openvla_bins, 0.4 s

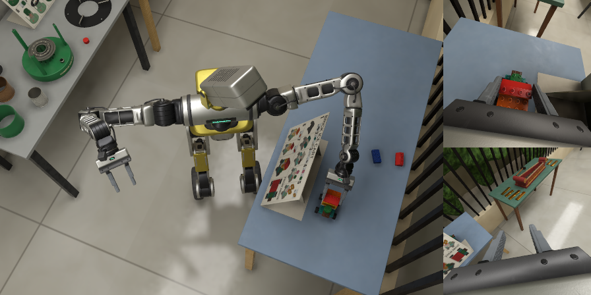R -336 131 1524, 38 91 19, -90 41 -14, 50. L 468 217 1848, -22 88 41, -93 -32 20, 63. Base. Camera 1914, -4 -42 -91

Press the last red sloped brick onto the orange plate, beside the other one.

128 128 128 128 128 128 116 128 127 126 127 128 128 196 128 128 128
